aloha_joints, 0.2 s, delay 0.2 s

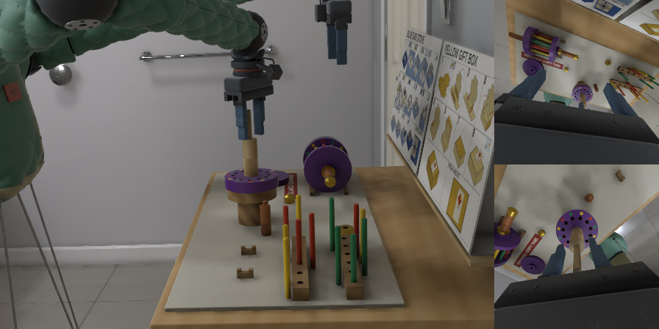R joints 116 47 -115 116 -77 77 -76, 695 -192 212, 0 0 -100, -64 -77 0, 45. L joints 105 10 -91 68 -78 96 -121, 895 -108 352, 0 0 -100, 0 -100 0, 110. Torso joints 619. Camera 647 -1591 509, 2 97 -26, 100 -4 -5
[1.825, 0.172, -1.589, 1.184, -1.355, 1.683, -2.118, 1.00, 2.025, 0.812, -2.013, 2.021, -1.344, 1.347, -1.326, 0.41, 0.619]

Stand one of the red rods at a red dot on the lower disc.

[1.825, 0.170, -1.589, 1.182, -1.355, 1.684, -2.119, 1.00, 2.021, 0.889, -2.038, 1.939, -1.353, 1.368, -1.535, 0.23, 0.618]
